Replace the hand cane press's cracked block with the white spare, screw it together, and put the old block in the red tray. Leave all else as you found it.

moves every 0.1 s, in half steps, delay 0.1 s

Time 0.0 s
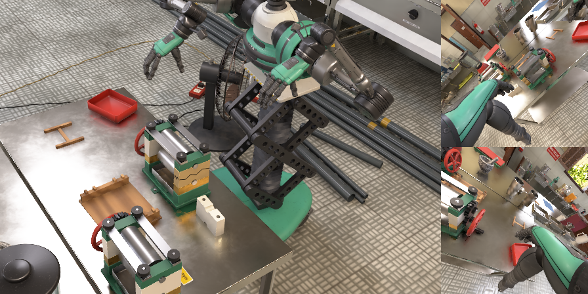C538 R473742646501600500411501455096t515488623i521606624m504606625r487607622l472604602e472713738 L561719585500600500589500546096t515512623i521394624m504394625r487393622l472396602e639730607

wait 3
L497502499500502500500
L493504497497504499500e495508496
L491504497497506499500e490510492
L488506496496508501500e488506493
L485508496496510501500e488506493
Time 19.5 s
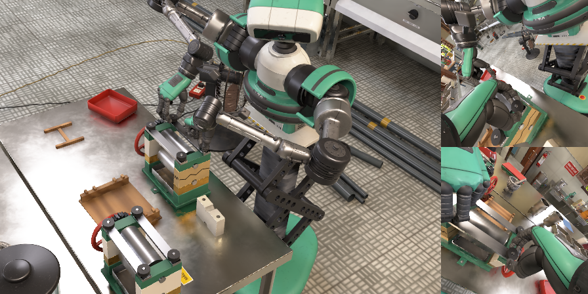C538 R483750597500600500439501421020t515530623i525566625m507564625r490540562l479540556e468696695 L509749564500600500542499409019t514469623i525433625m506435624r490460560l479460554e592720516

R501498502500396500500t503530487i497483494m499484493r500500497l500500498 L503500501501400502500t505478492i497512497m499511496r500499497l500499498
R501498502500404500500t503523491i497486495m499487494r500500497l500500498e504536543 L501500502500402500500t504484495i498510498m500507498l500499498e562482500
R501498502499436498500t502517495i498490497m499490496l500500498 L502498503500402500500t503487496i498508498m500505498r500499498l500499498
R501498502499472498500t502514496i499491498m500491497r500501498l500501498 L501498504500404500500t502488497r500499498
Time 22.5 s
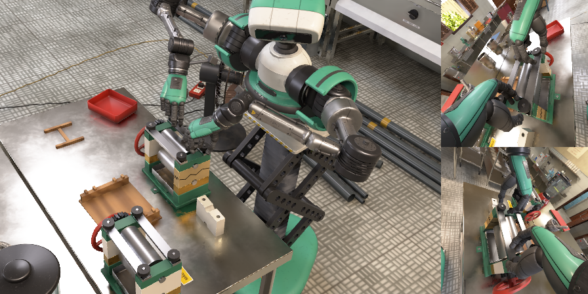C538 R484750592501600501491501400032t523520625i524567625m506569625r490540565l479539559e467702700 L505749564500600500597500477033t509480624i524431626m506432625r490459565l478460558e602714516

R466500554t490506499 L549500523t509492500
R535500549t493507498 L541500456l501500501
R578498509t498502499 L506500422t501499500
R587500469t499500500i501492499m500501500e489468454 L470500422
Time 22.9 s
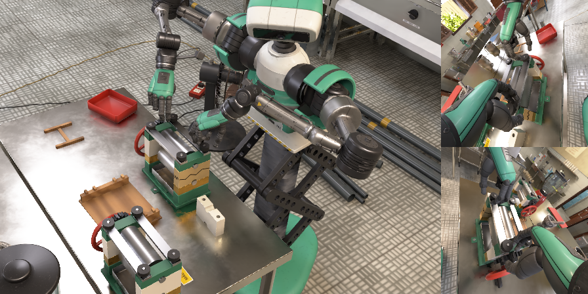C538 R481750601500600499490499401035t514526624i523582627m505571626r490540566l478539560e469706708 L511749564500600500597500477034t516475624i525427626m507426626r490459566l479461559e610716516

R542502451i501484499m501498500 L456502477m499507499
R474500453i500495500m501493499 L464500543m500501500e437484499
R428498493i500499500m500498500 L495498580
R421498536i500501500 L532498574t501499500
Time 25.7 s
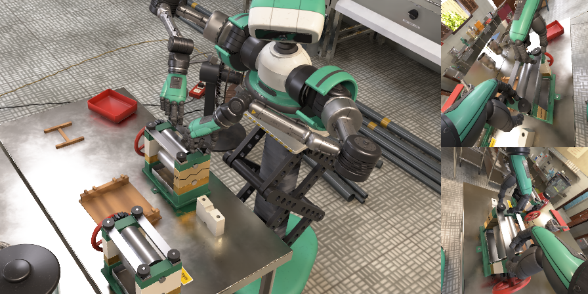C538 R484749592501600501491501400033t522520625i524567625m506568625r490540566l478539560e467703700 L505749564500600500597500477034t509480624i524431626m506432625r490459566l479461559e601714516

R466500554t490507499m500501500e520516559 L548500521t509492500
R536498548t494506499 L541500456
R580498509t498502499 L507500421t501499500
R589500468t499500500i501492499 L470500422m499506499e497500499
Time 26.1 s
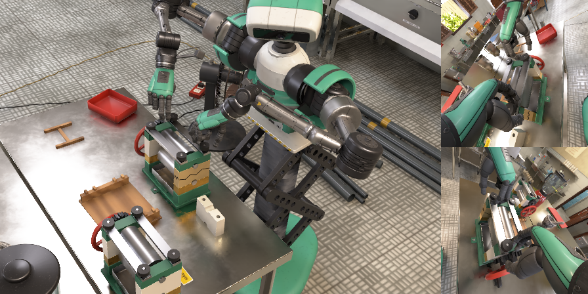C538 R480749602501600499490499401035t514525624i522582626m506569625r490540566l478539560e469705708 L512749566499600500597500477034t516475624i524430626m507423626r490459566l479461559e610716516

R542502451t501499500i500484498 L455500475m499508499
R475500454i500495500m501493499 L462498540m500502500
R456500491i500499500m500498500 L489498553
R473500528t498502500i500501501 L521500524m500499500
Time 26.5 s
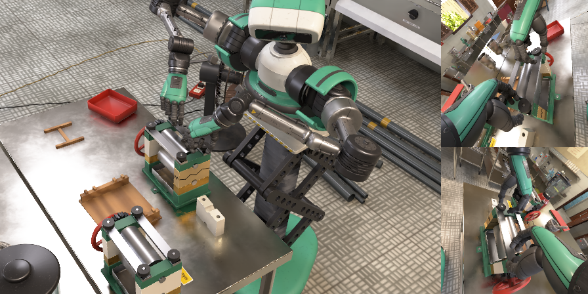C538 R485749592501600501491501400033t521520625i524567625m506569625r490540566l478539560e467703700 L505749563500600500597500477032t510479625i524431626m506432625r490459566l479461559e602714516

R489500531t491505499i500501500 L527500504
R498498516t492505499i500501500 L514500500t506495499
Rt498502500 Lt502498500
R502500499t501500500 Lt500499500
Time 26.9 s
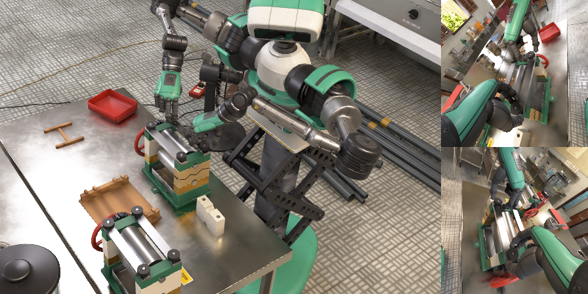C538 R482749597501600500491500400028t513525624i524569625m506569625r490540566l478539560e468704704 L509749565500600500597500477029t516475624i524432626m506431625r490459566l479461559e605715516

Lt499500500
hold
R501498502 Lt499500500
hold
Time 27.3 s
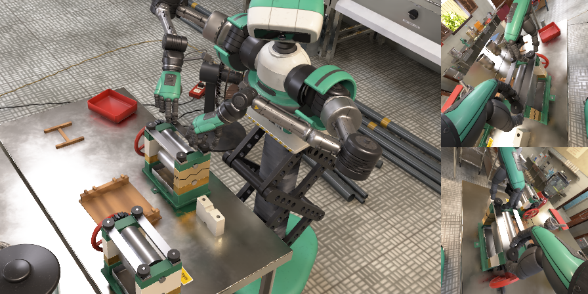C538 R483749597501600500491500400028t515525624i524569625m506569625r490540566l478539560e468704704 L509749565500600500597500477029t516475624i524432626m506431625r490459566l479461559e605715516

hold
hold
R468498502 L507498532
R448498508 L514498551
R483500525 L525498512
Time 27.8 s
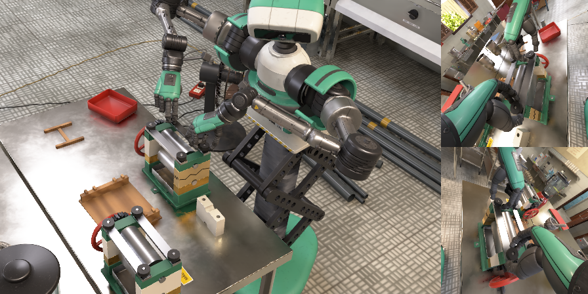C538 R479749597501600500491500400029t515525624i524569625m506569625r490540566l478539560e468706706 L510749568500600500597500477029t515475624i524432626m506431625r490459566l479461559e604714516

R544500533e513500527 L527500453
R579498503e503478493 L500500423
R584500468i501490499e489466450 L467500428
R536502450i500484498m501496499 L455500482m500507498
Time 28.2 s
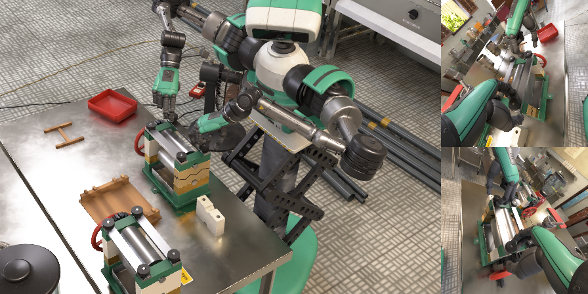C538 R487749598501600500490500400033t515525624i524571626m505574627r490540566l478539560e468703705 L508749559500600500597500477031t515475624i524429626m506430625r490459566l479461559e608716516

R466500456i500496499m501493498 L464500548m500501500
R423500496i500501500m500499499 L500500579e462486501
R422500537 L535498571e508484502
R472500555t490507500 L549498516t508492500e550500503
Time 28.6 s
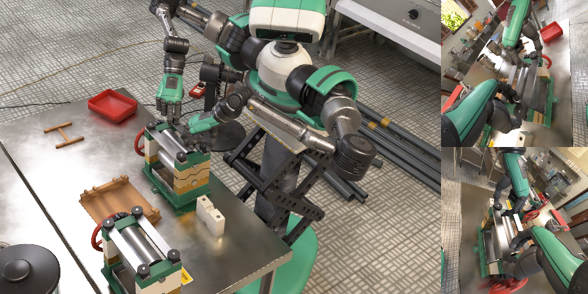C538 R478749596501600501491501400033t518521625i524569625m506569625r490540566l478539560e468705704 L509749570500600500597500477032t513478625i524431626m506431625r490459566l479461559e603713516

R541500547t495505499 L537498451t503497500
R582500504t499501500m500500501 L503502421t500499500
R585502465i501489499 L469502427
R533504449i500483498 L455500482m499507498
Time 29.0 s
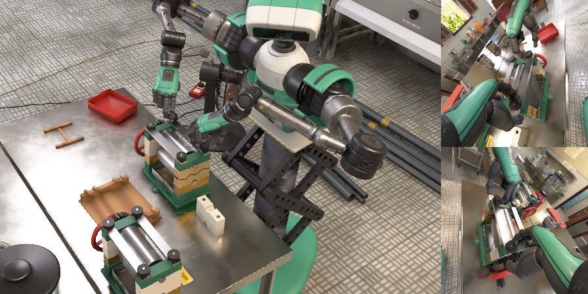C538 R485749599501600499490499401036t514525624i524575626m504577627r490540566l478539560e468704704 L510749561500600500597500477033t515475625i525426626m506429626r490459566l479461559e608715516

R469500456i500496499m501494498e489488462 L463498546m500502500
R456500495i500501500m501499499 L498498580m501500500e462484501
R477500530 L536498572t502499500m500499500e510484501
R490500533t492505499 L552498516t510492500
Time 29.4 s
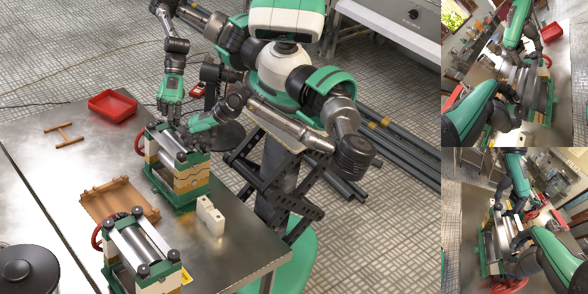C538 R484749594501600501491501400033t521520625i524568625m507568625r490540566l478539560e468703702 L507749568500600500597500477035t509481625i524431626m507432625r490459566l479461559e602713516

Rt494505499 L540500452
Rt499501499 L499500419t501499500
Rt501500500m499499500 L462504424
Ri500498500 L450504478m499510498
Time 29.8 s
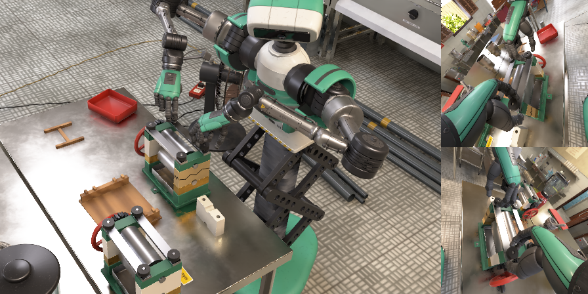C538 R483749598501600500491500400029t514525624i524570625m507569625r490540566l478539560e468704705 L509748560500600500597500477032t516475625i525428626m506429625r490459566l479461559e608715516

L460502545i499505499m500502500
L501498578i500501500
L540496572e510486501
L555496518t512491500i500499500
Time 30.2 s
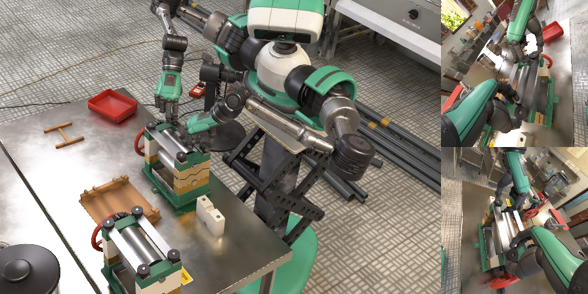C538 R483749597501600500491501400029t515525624i524568625m506569625r490540566l478539560e468704704 L507749568500600500597500477036t508483625i524432625m506432625r490459566l479461559e602713516

L541498454
L499500422t500499500
L462504424
Rm501499500 L451504480i498507499m499510497
